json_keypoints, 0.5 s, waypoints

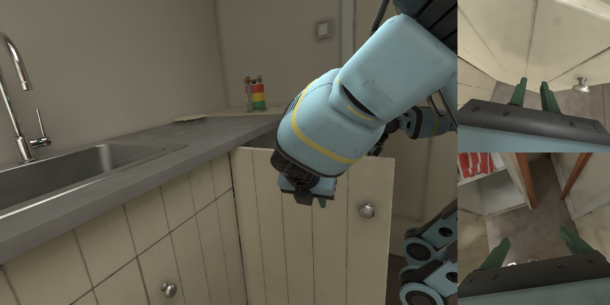R 309 -249 677, 49 0 -87, -2 -100 -1, 100. L 304 311 774, 5 -63 -77, -100 -7 -1, 28. Base. Camera 127 837 1064, 60 -75 -26, -79 -60 -12
{"right": {"points": [250.1, -249.0, 781.7, 309.7, -189.4, 677.3, 307.6, -309.6, 676.7]}, "left": {"points": [297.6, 386.4, 866.6, 279.7, 308.9, 773.5, 327.8, 312.5, 773.8]}, "base": [0.0, 0.0, 0.000]}

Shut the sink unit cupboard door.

{"left": {"points": [297.4, 379.1, 864.8, 279.5, 301.8, 771.6, 327.7, 305.4, 771.9]}, "base": [0.1, 0.0, 0.000]}
